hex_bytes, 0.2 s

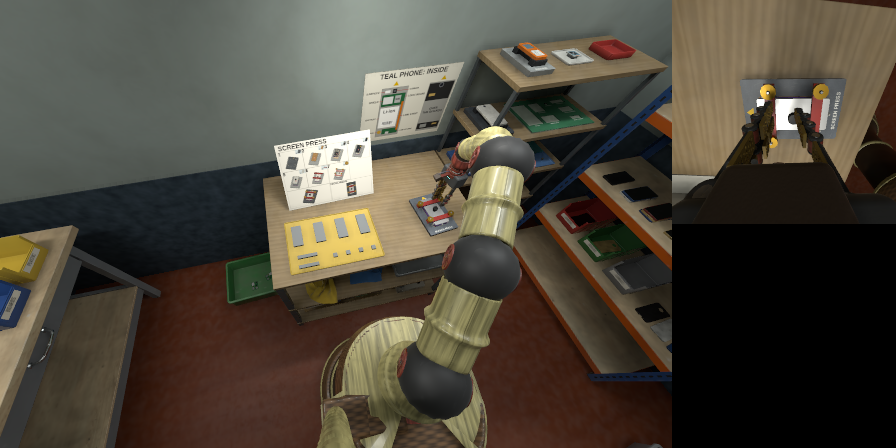R 464 878 687, 0 100 0, 35 0 -94, 34. Base. Camera 967, 0 85 53, 100 0 0

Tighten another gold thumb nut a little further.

79B8407F7800801306BDD800800800
